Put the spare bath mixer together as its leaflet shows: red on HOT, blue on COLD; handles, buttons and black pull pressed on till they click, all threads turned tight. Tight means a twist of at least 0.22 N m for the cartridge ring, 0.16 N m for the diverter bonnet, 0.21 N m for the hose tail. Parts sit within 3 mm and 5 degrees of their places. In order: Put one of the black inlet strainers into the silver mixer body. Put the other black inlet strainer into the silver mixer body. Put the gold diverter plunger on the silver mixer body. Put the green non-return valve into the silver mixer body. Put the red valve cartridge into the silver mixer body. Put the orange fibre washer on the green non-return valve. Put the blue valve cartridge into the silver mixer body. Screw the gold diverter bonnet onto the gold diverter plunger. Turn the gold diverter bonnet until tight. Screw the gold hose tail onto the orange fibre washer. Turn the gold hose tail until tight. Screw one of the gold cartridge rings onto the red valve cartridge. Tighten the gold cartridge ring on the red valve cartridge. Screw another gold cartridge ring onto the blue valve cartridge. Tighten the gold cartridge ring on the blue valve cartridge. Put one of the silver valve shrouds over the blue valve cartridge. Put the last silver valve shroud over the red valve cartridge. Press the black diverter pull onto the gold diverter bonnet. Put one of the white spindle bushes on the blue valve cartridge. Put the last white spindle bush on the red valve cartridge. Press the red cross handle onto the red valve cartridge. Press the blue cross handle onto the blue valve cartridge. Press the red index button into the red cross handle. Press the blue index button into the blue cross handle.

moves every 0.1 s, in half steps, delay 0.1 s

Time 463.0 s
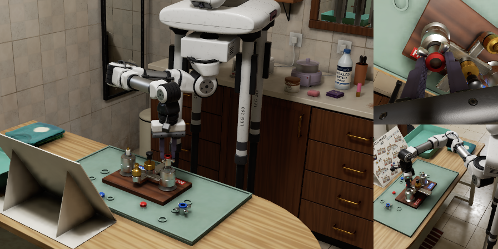C522 R487701671499600501402499483027e438649746

hold
hold
R500506500
R500512500
R500516500
R500516502
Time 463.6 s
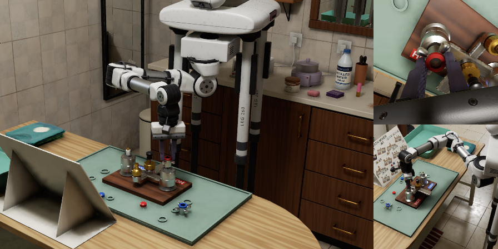C522 R487703671499600501402499483027e438650746

R500516500
R500520500
R500522500
R500520500
R500508500
R500496500
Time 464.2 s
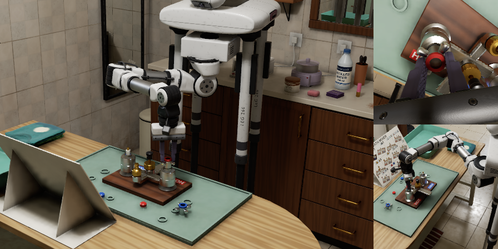C522 R487703671499600500402499483027e438650746

R500494500
hold
hold
R500498500
hold
hold
hold
R500500500
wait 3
R500500500500500500513
hold
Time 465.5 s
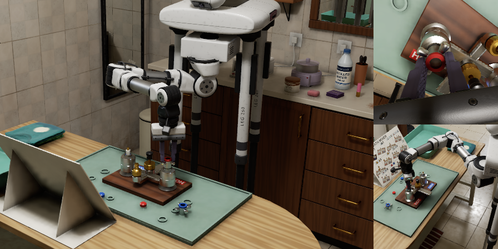C522 R487703671499600501402499483027e438650746

hold
hold
hold
hold
R502476496500504500504
R505454488500510500500
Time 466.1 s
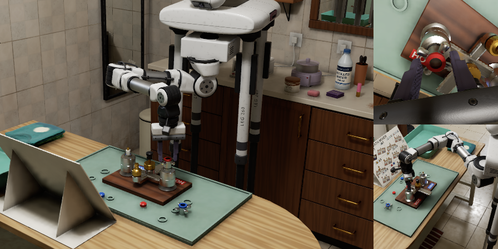C522 R487703671499600501401499483044e438650746

R515456459500518500500
R527478430500526500500
R532512416500530500500
R532540416500532500500
R529560420500532500500
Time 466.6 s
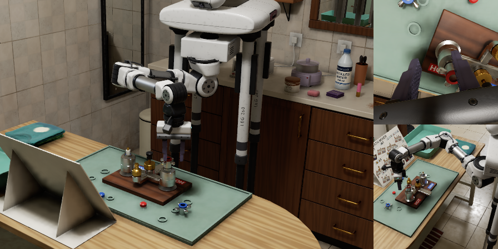C522 R494700653499600501400499507044e447647730

R529568424500532500500
R527570428498530500500
R522566435498528500500
R515556455498522500500
R510544475498514500500
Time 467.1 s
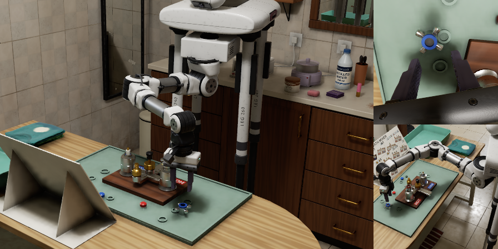C522 R501717636500600502405499533044e458655715

R503526490
hold
hold
R500500500
R500504500
R500516500
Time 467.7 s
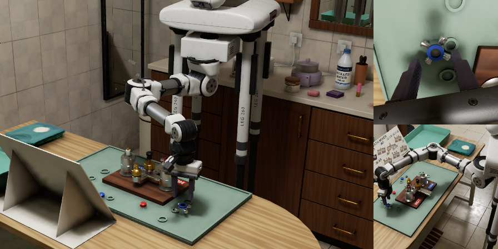C522 R501720635500600501406499535044e458657715

R502528502500498502500
R502532502
R502530500
R500524500
R500518500
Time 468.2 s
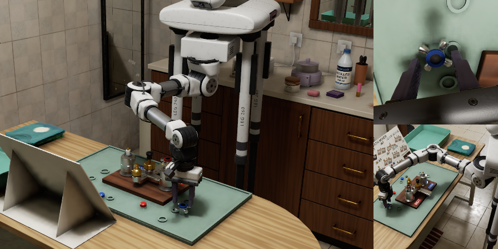C522 R502727635499600501406499534044e458660714

R500510500
hold
hold
R500500500500500500471
hold
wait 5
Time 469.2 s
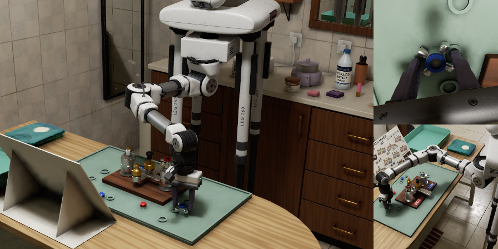C522 R502729635499600501406498534044e458661714

hold
hold
hold
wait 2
R496480504500498500500
R491456511500496500500
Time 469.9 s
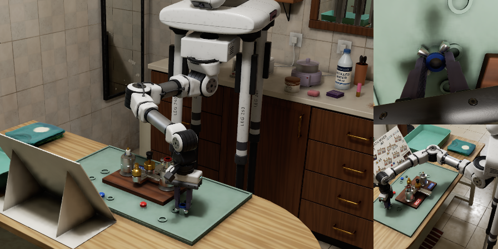C522 R501727636499600501406499533027e458660715

R478430525500490500500
R469418538500486500500
R463414548502484500500e465462546
R463414550502484500500
R460414551502484500500
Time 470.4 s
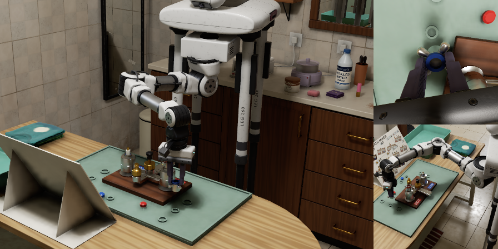C522 R494709644499600501403499523027e452652722

R458418553500484500500
R450434561500482500500
R441454570502482500500
R437476578502484500500
R434492582502484500500
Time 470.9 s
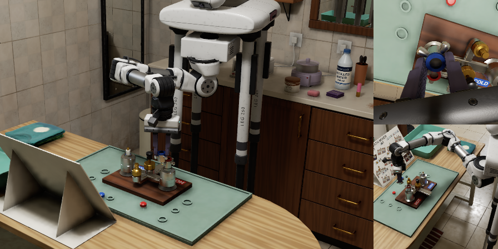C522 R479691663499600500400499506027e440643744

R432498584502484498500
R430498583500484498500
R430498583500484500500
R432500584502482500500
R434504580502484500500
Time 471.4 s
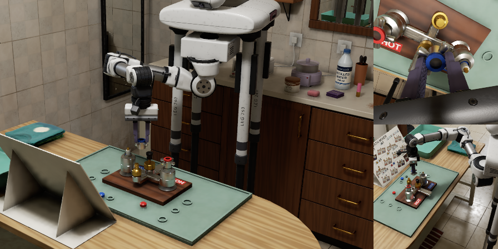C522 R460690685500600501400500491027e432645770

R441510572500486500500e490524584
R458520551500490500500e494526558
R476530528e496524534
R491522509502498500500
R498508502
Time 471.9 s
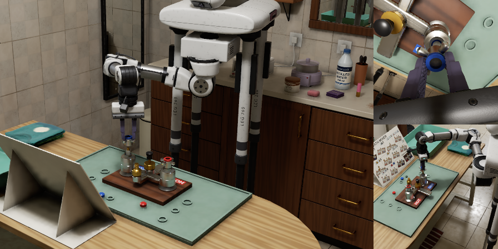C522 R451695697500600501401500483027e431651783

hold
hold
R500512500
R500526500
R498528500
R498520500500500502500
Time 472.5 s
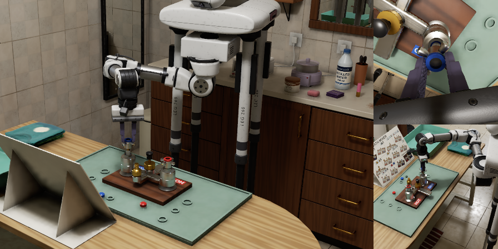C522 R451698697500600501401500483027e430652784

hold
R502502500
hold
R500500500
hold
R500506500
